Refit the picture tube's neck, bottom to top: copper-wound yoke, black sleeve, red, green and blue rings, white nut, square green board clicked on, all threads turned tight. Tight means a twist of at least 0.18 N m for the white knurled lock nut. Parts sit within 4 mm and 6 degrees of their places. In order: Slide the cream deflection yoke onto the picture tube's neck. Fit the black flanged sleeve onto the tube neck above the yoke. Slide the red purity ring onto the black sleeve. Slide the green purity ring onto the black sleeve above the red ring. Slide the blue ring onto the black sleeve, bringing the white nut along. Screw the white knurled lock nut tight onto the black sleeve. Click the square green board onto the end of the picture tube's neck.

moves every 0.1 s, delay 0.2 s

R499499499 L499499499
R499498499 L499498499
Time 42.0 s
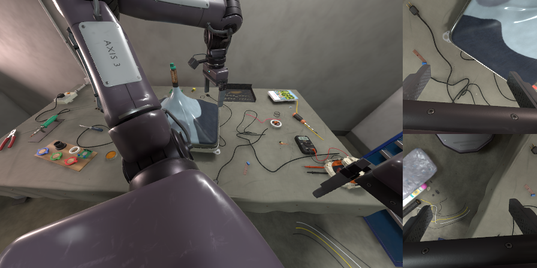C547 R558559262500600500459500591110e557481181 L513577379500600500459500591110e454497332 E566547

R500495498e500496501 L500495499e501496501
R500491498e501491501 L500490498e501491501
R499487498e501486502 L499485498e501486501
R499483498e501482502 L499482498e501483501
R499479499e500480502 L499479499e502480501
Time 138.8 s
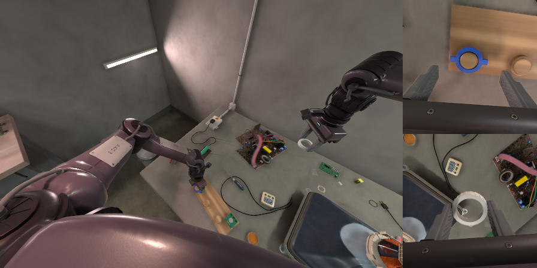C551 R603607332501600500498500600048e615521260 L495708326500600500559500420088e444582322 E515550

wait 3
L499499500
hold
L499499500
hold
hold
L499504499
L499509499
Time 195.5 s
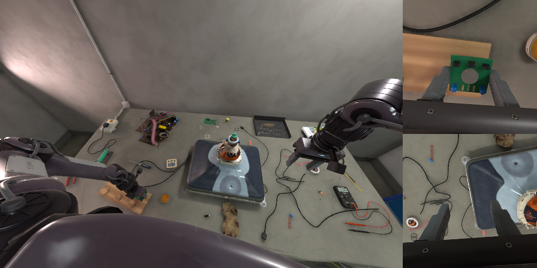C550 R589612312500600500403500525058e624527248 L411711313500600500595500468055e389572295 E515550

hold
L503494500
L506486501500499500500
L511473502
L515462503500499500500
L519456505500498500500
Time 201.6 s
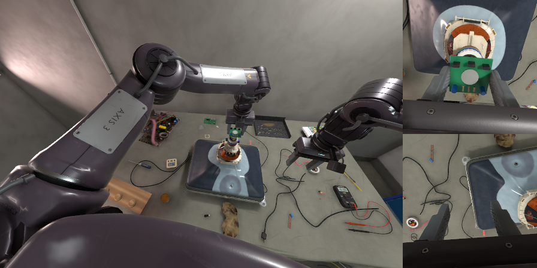C550 R589612312500600500403500525058e623527249 L541622359501600501599499487055e479532321 E515550

hold
L499498498
hold
hold
L499497498
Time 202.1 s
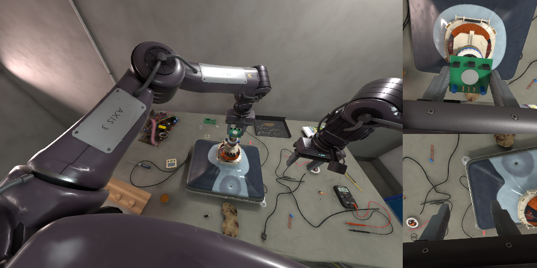C550 R589612311500600500403499525058e623527248 L541622358500600500599500487055e478531320 E515550

L499496498
L498500498
L497504499
L498507499
L499508498
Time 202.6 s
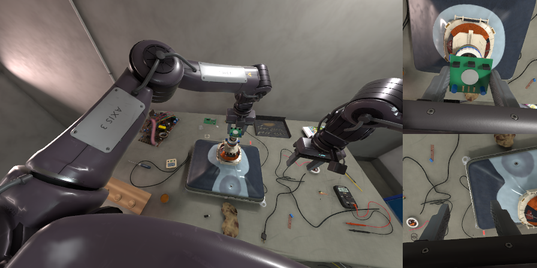C550 R589612311499600500403499525058e623527248 L541621358501600501599499487055e477531320 E515550

L499511498
L499515498
L499518498
L499520498
hold
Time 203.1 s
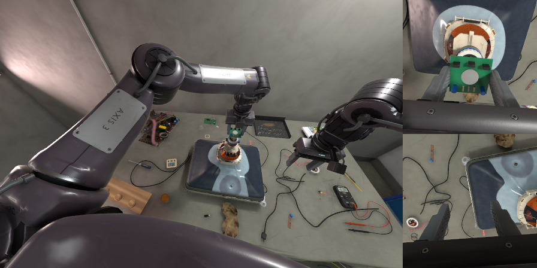C550 R589612312500600501403500525058e624527249 L541622359501600502599499487055e478532321 E515550

L499520498
hold
L499518498
hold
L499515498
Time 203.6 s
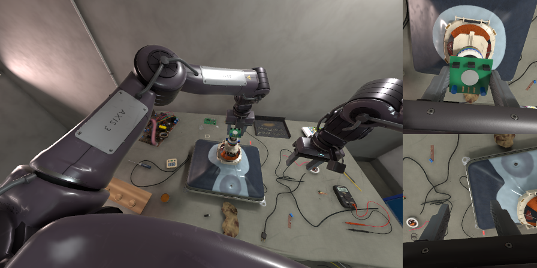C550 R589612312500600500403500525058e624527250 L541623360501600502599499487055e479533322 E515550

L499512498
L499508498
L499504498
L499501498
L499498498
hold
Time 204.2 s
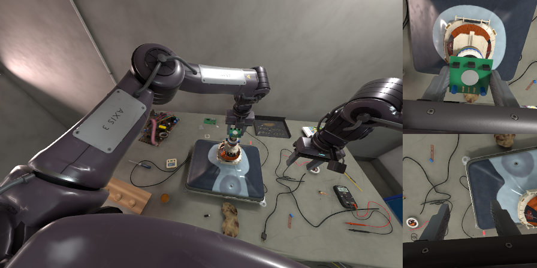C550 R589612312500600500403500525058e624527249 L541623359501600501599499487055e478532321 E515550

hold
L499496498
L499495498
hold
hold
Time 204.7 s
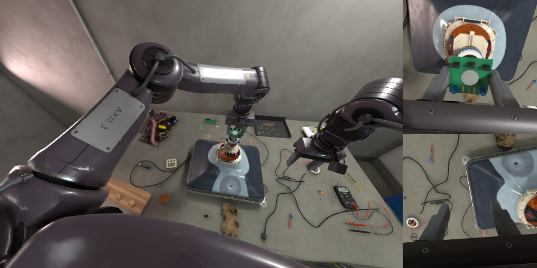C551 R589612311500600500403499525058e623527247 L541623358501600501599499487055e477531320 E515550

L499497498
L499498498500501501517
L499499498
hold
hold
hold
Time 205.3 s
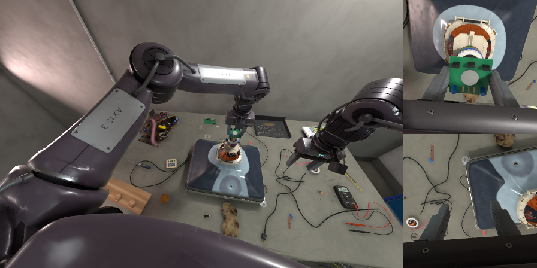C551 R589612311500600500403500525058e623527247 L541623358501600501599499487055e477531320 E515550

hold
L497499499
L498495499
L498490499
L498482498
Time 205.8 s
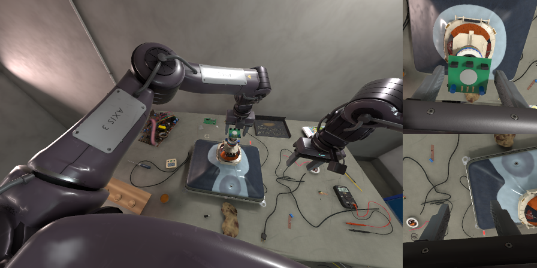C550 R589612311500600500403499525058e623527248 L541623358500600501599500486072e478531320 E515550

L498475498
L498472499
L498474498
L499481498
L498488499
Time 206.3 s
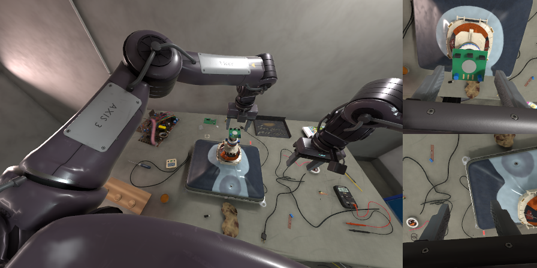C550 R589612311500600500403499525058e623527248 L541612358500600501599500486072e477526318 E515550

L498494499
hold
hold
hold
hold
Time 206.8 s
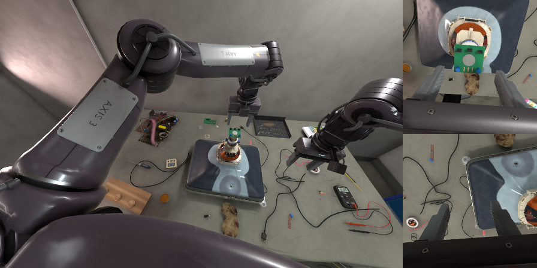C550 R589612311500600500403499525058e623527248 L541606358500600501599500486072e477523317 E515550

L497500498
L496500497
hold
L497499499
hold
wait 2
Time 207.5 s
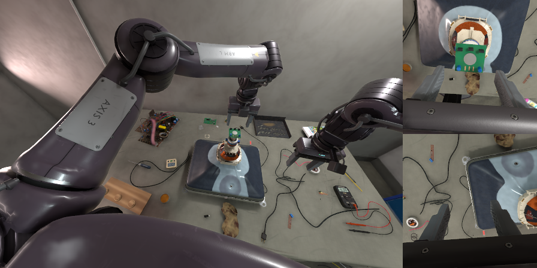C550 R589612311500600500403499525058e623527248 L540606358500600501599500486072e477523317 E515550

hold
hold
hold
hold
hold
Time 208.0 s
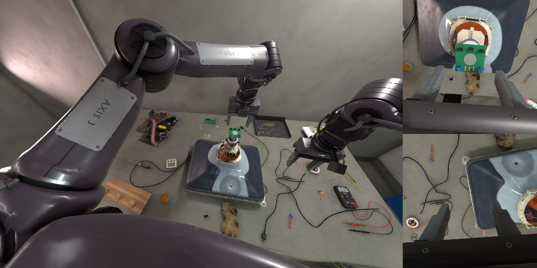C550 R589612311500600500403499525058e623527248 L540606358500600501599500486072e477523317 E515550

done
